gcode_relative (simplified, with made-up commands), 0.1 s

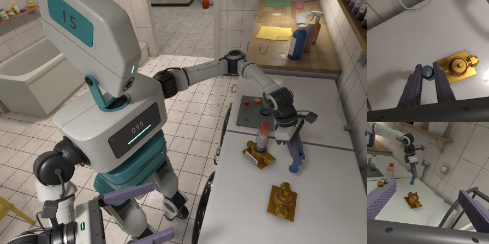R 381 -156 1226, 47 87 -17, 88 -44 20, 128. L 583 340 1011, 45 0 -89, -1 -100 -1, 22. Base. Camera 602 -267 1702, -50 53 -69, 78 62 -10

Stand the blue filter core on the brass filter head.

T2 G91 G1 X3.3 Y-22.3 Z-0.4 A-0.2 B0.1 C-2.4 S15.8
